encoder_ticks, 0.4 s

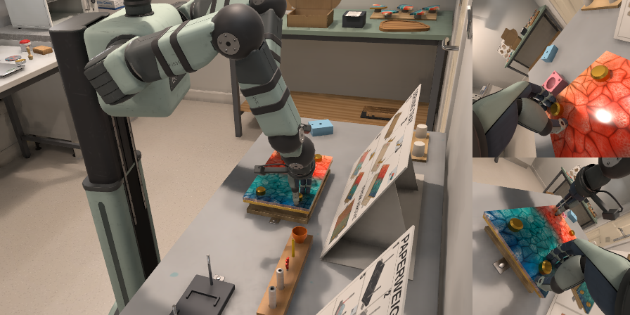R joints 116 14 5 105 -26 -14 -91, 433 -121 66, 0 0 -100, 5 100 0, 36, tips 12 15 104, 17 64 105, 3 64 105, -10 64 103. L joints 107 -16 44 100 74 -19 101, 381 94 65, -2 -1 -100, -6 -100 1, 36, tips 13 -15 104, 18 -64 105, 4 -63 105, -11 -64 102. Torso joints 776. Base. Camera 497 -1035 700, -19 85 -49, 98 18 -7
3369,2210,2107,3239,1748,1884,1010,36,12,15,104,17,64,105,3,64,105,-10,64,103,3265,1865,2551,3186,2891,1830,3195,36,13,-15,104,18,-64,105,4,-63,105,-11,-64,102,776,0,0,2048

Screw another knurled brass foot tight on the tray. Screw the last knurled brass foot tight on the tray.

3295,2080,2070,3001,1657,1493,746,36,12,15,104,17,64,105,3,64,105,-10,64,103,3222,1918,2517,2992,2858,1537,3457,36,13,-14,104,18,-64,105,4,-63,105,-11,-64,102,778,0,0,2048
